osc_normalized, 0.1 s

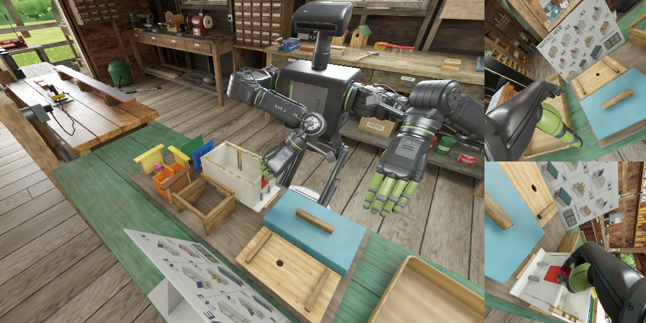R 457 65 134, -6 -50 -86, 100 -3 -6, 1, tips 15 35 124, 16 57 125, 7 45 63, -10 43 56, -22 42 51. L 451 365 252, 0 0 -100, -100 1 0, 96, tips 15 12 123, 21 -106 124, 4 -106 125, -13 -107 122, -28 -104 102. Base. Camera 917 359 646, -58 -51 -63, -64 77 -4

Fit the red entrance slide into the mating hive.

[0.001, 0.000, -0.018, -0.010, 0.001, 0.000, 1.00, 0.000, 0.000, 0.000, 0.000, 0.000, 0.000, 0.000, 0.000, 0.000, 0.000, 0.000, 0.000, 0.000, 0.000, 0.000, 0.000, 0.000, 0.000, 0.000, 0.000, 0.000, -1.00, 0.000, 0.000, 0.000, 0.000, 0.000, 0.000, 0.000, 0.000, 0.000, 0.000, 0.000, 0.000, 0.000, 0.000, 0.000, 0.000, 0.000, 0.000]
